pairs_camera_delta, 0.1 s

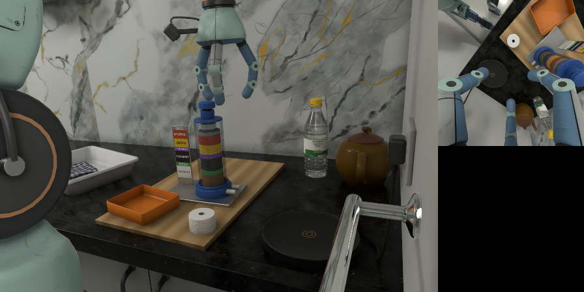R 12 -100 648, 8 96 26, 21 -27 94, 73, tips 0 -51 147, 36 21 147, -36 21 147. Base. Camera 369, -7 -96 -28

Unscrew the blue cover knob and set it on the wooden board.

position x=-13 y=-13 z=+52 rotation rx=+1.6 ry=+21.1 rz=+6.1 grip=-12 thumb thumb_x=+0 thumb_y=+11 thumb_z=+0 index index_x=-5 index_y=-3 index_z=+0 middle middle_x=+5 middle_y=-3 middle_z=+0 | base forward=+0 left=+0 turn_left=+0.0
